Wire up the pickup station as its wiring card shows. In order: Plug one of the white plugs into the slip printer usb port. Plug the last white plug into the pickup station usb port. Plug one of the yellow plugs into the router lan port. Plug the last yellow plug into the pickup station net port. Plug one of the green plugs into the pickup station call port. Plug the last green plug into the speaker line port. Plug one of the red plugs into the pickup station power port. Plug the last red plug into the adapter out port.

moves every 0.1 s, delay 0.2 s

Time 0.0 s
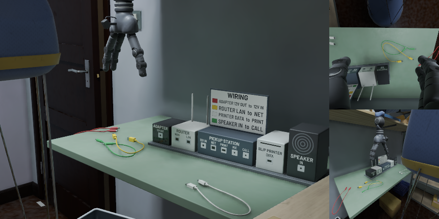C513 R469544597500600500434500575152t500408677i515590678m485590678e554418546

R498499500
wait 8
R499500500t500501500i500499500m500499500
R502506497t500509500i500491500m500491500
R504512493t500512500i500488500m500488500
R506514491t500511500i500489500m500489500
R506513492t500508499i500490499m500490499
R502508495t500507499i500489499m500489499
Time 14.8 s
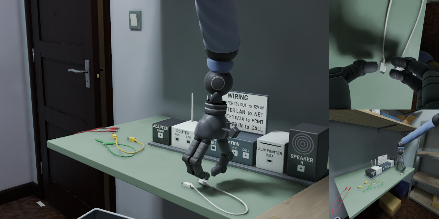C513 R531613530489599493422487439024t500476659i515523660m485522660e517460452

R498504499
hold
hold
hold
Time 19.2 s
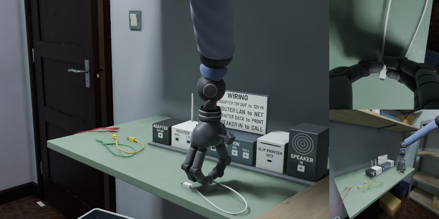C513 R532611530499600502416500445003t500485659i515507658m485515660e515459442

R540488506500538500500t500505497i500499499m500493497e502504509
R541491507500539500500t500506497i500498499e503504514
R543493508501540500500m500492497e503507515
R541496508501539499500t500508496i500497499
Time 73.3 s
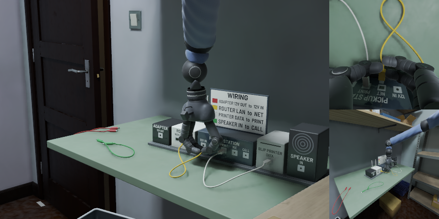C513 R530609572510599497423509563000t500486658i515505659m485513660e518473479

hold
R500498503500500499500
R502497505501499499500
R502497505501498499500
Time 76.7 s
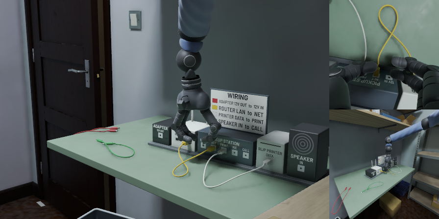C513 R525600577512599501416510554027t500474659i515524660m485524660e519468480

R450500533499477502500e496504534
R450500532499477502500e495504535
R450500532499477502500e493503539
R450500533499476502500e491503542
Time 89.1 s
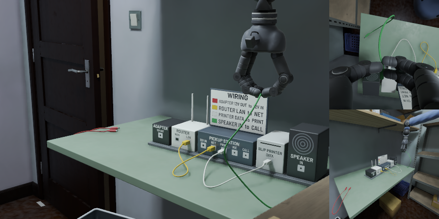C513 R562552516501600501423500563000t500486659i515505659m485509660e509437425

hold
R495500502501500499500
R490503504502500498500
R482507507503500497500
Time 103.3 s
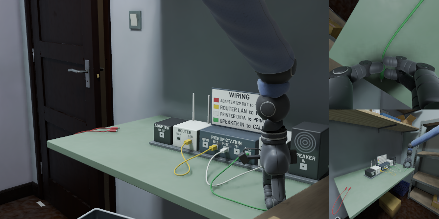C513 R569619492509600498513500599000t500487658i515506659m485510660e508468423

hold
R499497500t500504498i500498499m500496498
R499492500
R499484501500498500500t500505498
R500474505499492500500
R503467511499484500500
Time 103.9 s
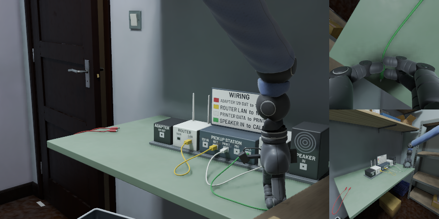C513 R569617492509600498512500599000t500488658i515506659m485510660e508467422

R508472523498472500500i500497499m500495498
R512482532496463500500e514490534
R515489537496460500500t500505497e516491542
R516492538496460499500e514492542
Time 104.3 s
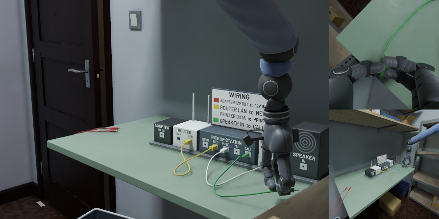C513 R572606500509600500479502598000t500488659i515506660m485510660e511461428

R517496538496462498500
R519499537497466498500
R519506532498476499500
R518510527499486499500
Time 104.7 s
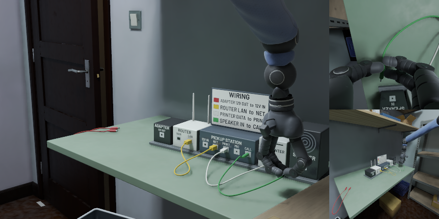C513 R580604516510600499428507569000t500488659i515505660m485510660e516458446

R514510519500493499500
R509506512500496499500
R504501506
hold
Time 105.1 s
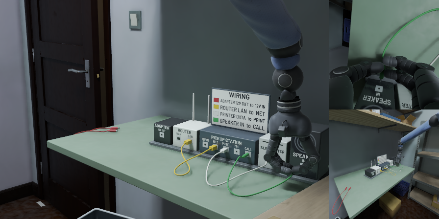C513 R588609527510600500416508553000t500488659i515505660m485510660e518462459

R498498500
hold
R498499501
R500499504501500499500
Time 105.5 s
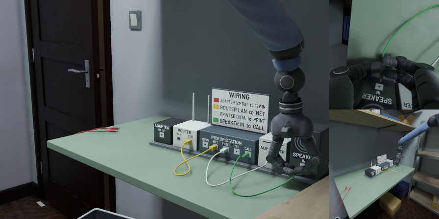C513 R589609528511599500415509552000t500488659i515505660m485510660e518462460

R503498506502501499500
R504498507502501499500
R503498507501501499500
R502498504501501499500
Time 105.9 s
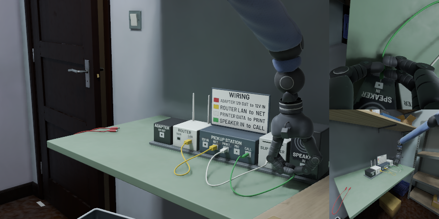C513 R591609530511599502416509553000t500488659i515505660m485510660e518463460

hold
hold
hold
hold
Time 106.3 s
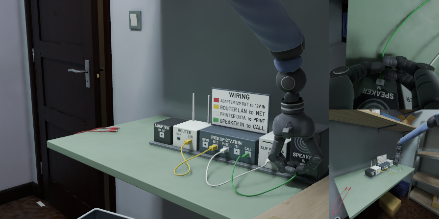C513 R592609531512599503416509554000t500488659i515505660m485510660e518464460

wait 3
R500499500
R501500501501500499500
R501499502
R500498503
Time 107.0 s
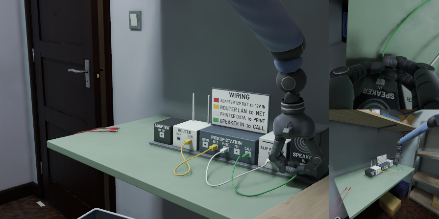C513 R592610531513599504416509554000t500488659i515505660m485510660e518464460

R501498504500499500500t500503498i500498499m500496498
R502498505500498499500
R503497505e501502511
R503498505501499500500e501503511
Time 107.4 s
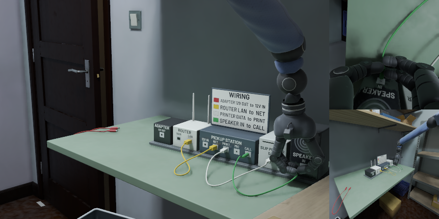C513 R593610533513599504416509553000t500488659i515505660m485510660e518464462

R504497506501498499500
R505497507501498499500t500504498m500495498
hold
hold
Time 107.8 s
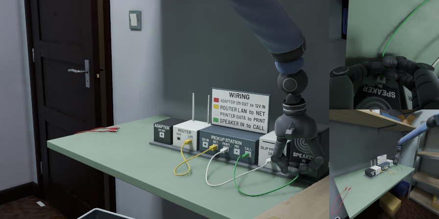C513 R594610533514599505414509551000t500488658i515505660m485510660e518464463

hold
hold
hold
hold
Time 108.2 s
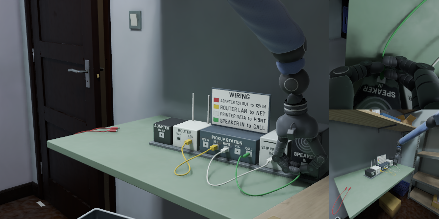C513 R595610534514599506414509551000t500488659i515505660m485510660e518464463

hold
R499497502
hold
Rt500505497i500497498e500506504
R498497501e501508503
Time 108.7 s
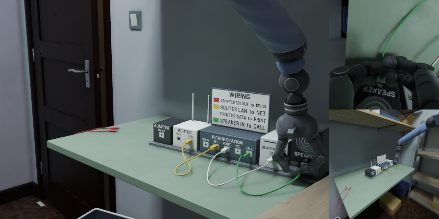C513 R595610534514599506414509551000t500488659i515505660m485510661e518464464

Re500508501
Re500510500
Rt500503498i500498499m500496498e500511500
Rt500502499i500499500m500497499e501511501
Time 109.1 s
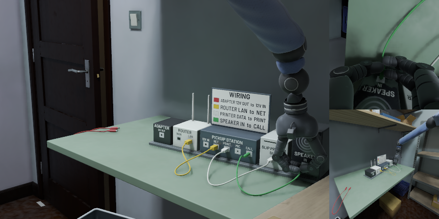C513 R595610535514599506414509551000t500488659i515505660m485510661e519466462

Re500511500
Ri500499499e500512499
Re500513499
Rt500503498m500496498e500513499
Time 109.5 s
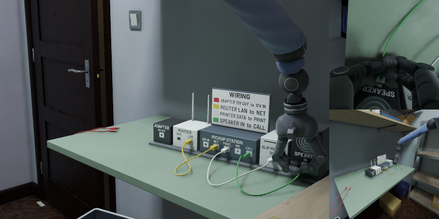C513 R595610535514599506414509551000t500488659i515506660m485510661e519468460

R499497500m500497498e500513500
Re500514500
Re501512500
Re500511502
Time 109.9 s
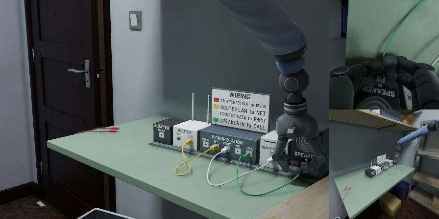C513 R595610535514599506414509551000t500488659i515506660m485510661e518473457

hold
R498498500e500510503
Re501510503
R498500500e500508503
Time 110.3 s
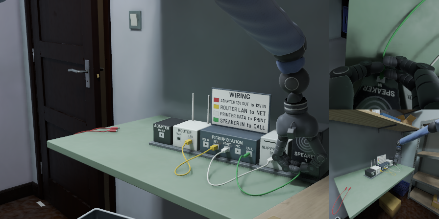C513 R595609535514599506414509551000t500488659i515506660m485510661e518476455

Ri500498499
hold
hold
hold
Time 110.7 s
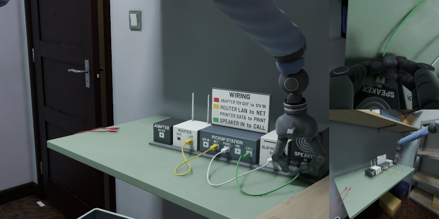C513 R595610534514599506414509551000t500488659i515506660m485510660e518477455

hold
hold
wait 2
Re500506503
hold
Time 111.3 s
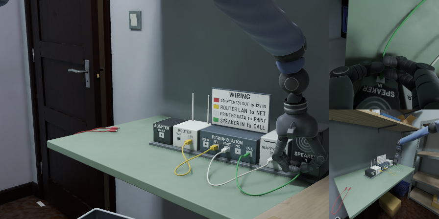C513 R595610535514599506414509551000t500488659i515506660m485510660e518477455

R499497500e500508501
Re500508501
hold
Re500510502
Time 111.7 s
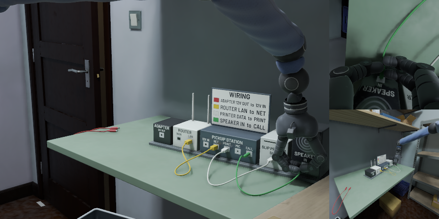C513 R595610535514599506414509551000t500488659i515506660m485510660e518479454

Re500513501
Re500513501
Re500511501
Re500512502
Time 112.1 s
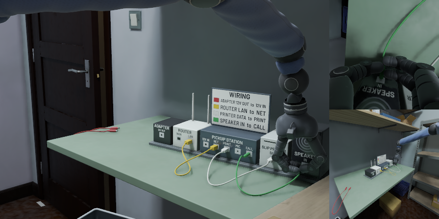C513 R595610534514599506414509551000t500488659i515506660m485510660e517482453

Rt500504498m500496498e500513502
Rt500503498e499512501
Rt500504498e499513501
R498497501i500497499m500495498e500516502
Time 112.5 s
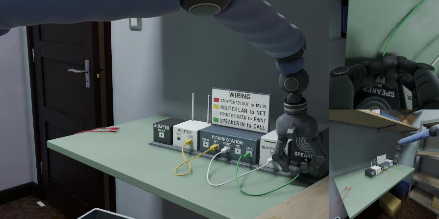C513 R595610535514599506414509551000t500488659i515506660m485510660e517485452

Ri500498499m500496498e500514502
Rm500495498e500512503
Rm500496498e500513503
R499498500m500495498e499513502
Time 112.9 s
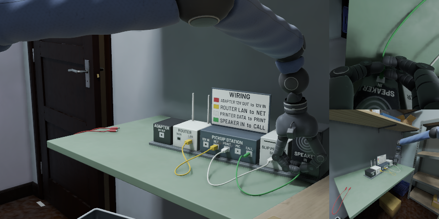C513 R595610535514599506414509551000t500488659i515505660m485510661e516491450

Rt500505497i500497498e499514502
Re499515502
Re499515502
Re499515502
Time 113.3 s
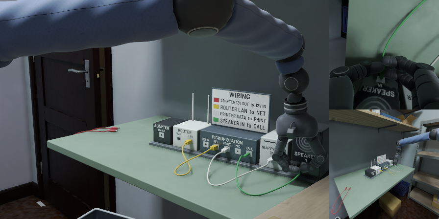C513 R595610535514599506414509551000t500488659i515505660m485510661e515495449

Re499515502
Rt500504498i500498499e499515503
R498498500e499515503
Rt500503498i500499499m500496498e499515503
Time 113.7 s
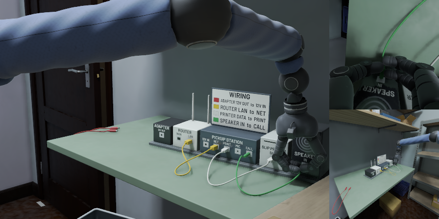C513 R595610535514599506414509551000t500488659i515505660m485510661e514501448

Re500514503
Re500512504
Re500511504
Re500511504
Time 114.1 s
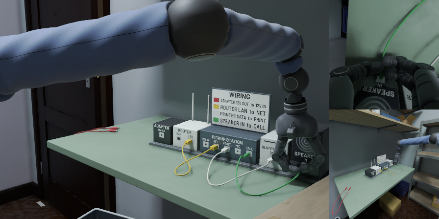C513 R595610535514599506414509551000t500488659i515506660m485510661e513506448

Re500509504
R498499500
Re501508503
hold
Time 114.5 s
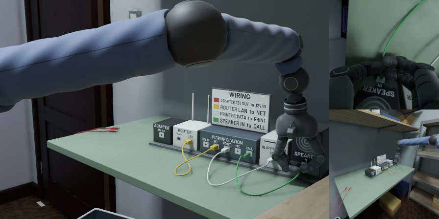C513 R595610535514599506414509551000t500488659i515506660m485510661e513508448

Re501507504
hold
hold
hold
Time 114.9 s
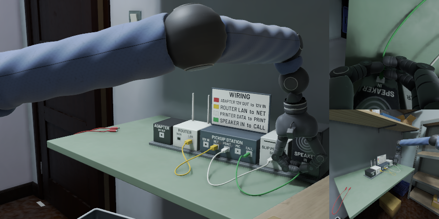C513 R595610535514599506414509551000t500488659i515506660m485510661e512510448

hold
R500499501
R501499502500499500500
R503498505500498500500
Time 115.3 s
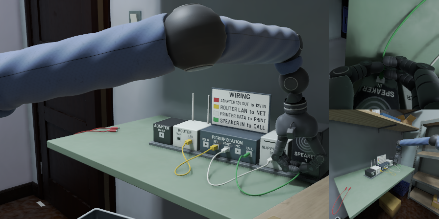C513 R595610535514599506414509551000t500488659i515506660m485510661e512510448

R506498507500498499500t500504498i500498499
R508498510500497499500
R510497513500497500500t500504498i500497499m500495498
R512497514500497500500t500504497i500497498m500494497
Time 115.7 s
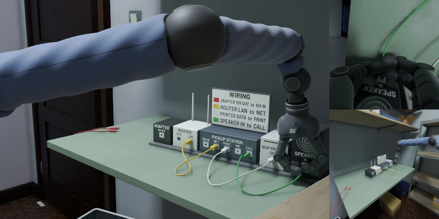C513 R597610535514599506413509549000t500489659i515506660m485511661e513510450

R512497515501496499500t500505497i500496498m500493497
R511497515501496499500
R510497515500496499500
R510497515500496499500
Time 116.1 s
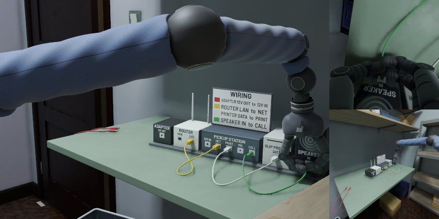C513 R601610539513599507411509544000t500489659i515505660m485511661e514510456

R510497515500497500500
R510497516500497500500
R510497517500496499500
R509498516500496499500
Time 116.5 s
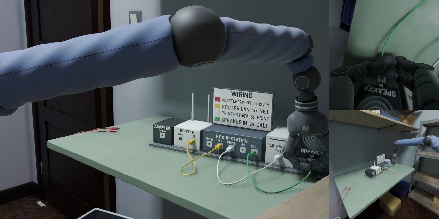C513 R606610544512599507408508539000t500489659i515505660m485511661e515511465

R509497516501496499500
R509498516501496499500
R509498516500496499500
R509497517500496500500
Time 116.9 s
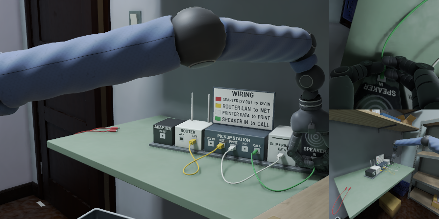C513 R609610547512599508407509535000t500489658i515505660m485511661e515511469

R509498517500496500500
R508498516500496499500
R506498514
R504498512500498499500
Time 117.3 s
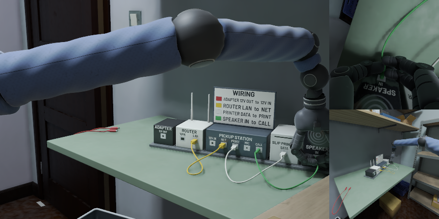C513 R613610552511599508405508530000t500489658i515505660m485511660e516512478

R503498510
hold
hold
hold
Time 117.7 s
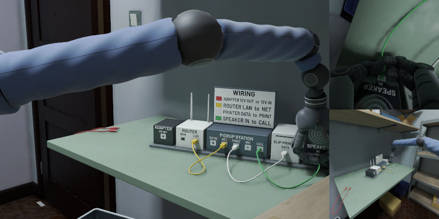C513 R614610554512599508404509528000t500489658i515505660m485511660e516512482

hold
hold
hold
hold
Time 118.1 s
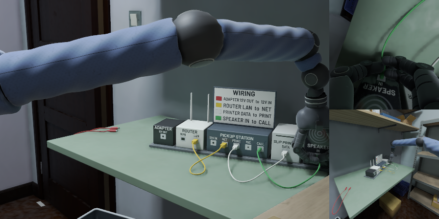C513 R615610555512599509404509527000t500489659i515505660m485510661e516512483

R499498503
R499498504500499500500
R500498505
R501498506501499500500
R502498507
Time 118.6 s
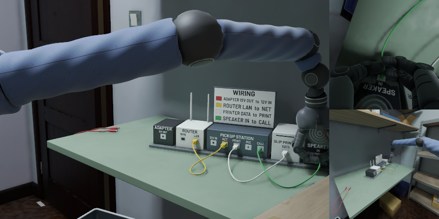C513 R615610556512599509404509527000t500489659i515505660m485510661e516512485

R502498507500499500500
R502498507
R501498507500499499500
hold
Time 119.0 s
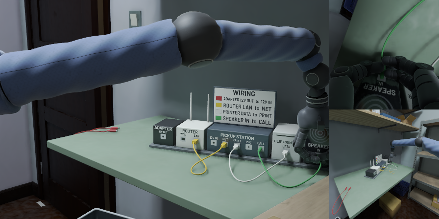C513 R616610557511599509404509526000t500489659i515505660m485511661e516513488

R501498506
hold
hold
R501498507
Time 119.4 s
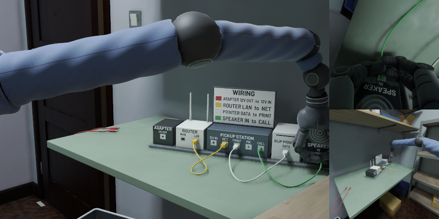C513 R616610557512599509404509525000t500489658i515505660m485511661e516513487

R501498509500501500500
R502498510
R502498511
hold
R502498510501500500500
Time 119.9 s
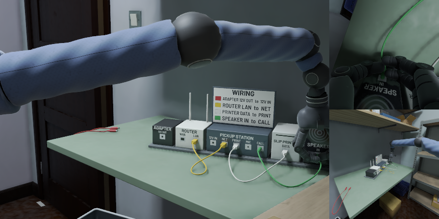C513 R616610557512599509404509527000t500490658i515505660m485512660e516514489

hold
hold
R501498508500500499500
R501498505
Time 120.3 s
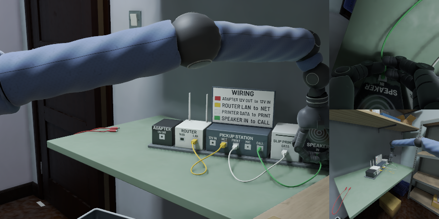C513 R616610558511599509404508527000t500490658i515505660m485513660e516514489

R500498502
R499499500
R498499498
R498499496
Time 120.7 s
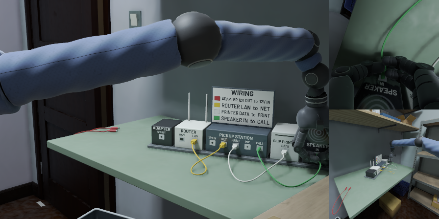C513 R616610558512599509404509526000t500490658i515505660m485512660e516513487

hold
hold
hold
R499499499
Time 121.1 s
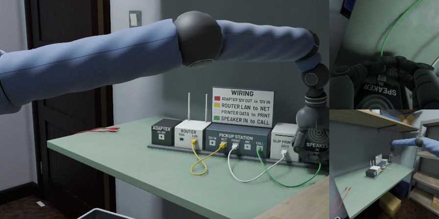C513 R616610558512599509404509526000t500489658i515505660m485511661e516513485

R499499500500501500500
R499499502
R499499503500501500500
R499499504500501500500
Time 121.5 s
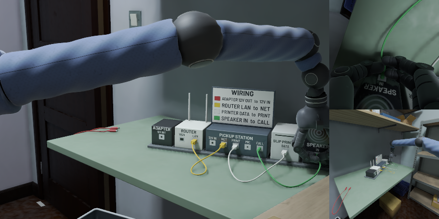C513 R616610558512599509404509527000t500489658i515505659m485511661e516513486

R499499505500501500500
R499499506500501500500
R500499507
R500499509
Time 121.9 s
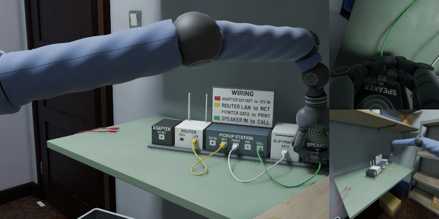C513 R616610558512599509405509528000t500489658i515504659m485511661e516513487

R500499510
R501499512500501500500e498504517
R501499512e498503519
hold
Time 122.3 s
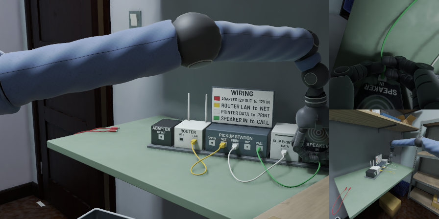C513 R615610558512599509405509529000t500489658i515504659m485512660e515513489

hold
R502499511
hold
hold
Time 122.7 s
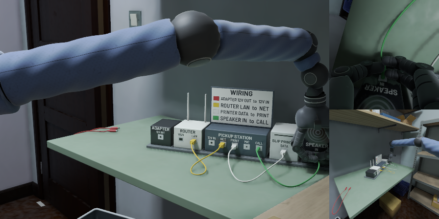C513 R615610559512599508405509530000t500490658i515505659m485512660e515513490

hold
hold
hold
hold
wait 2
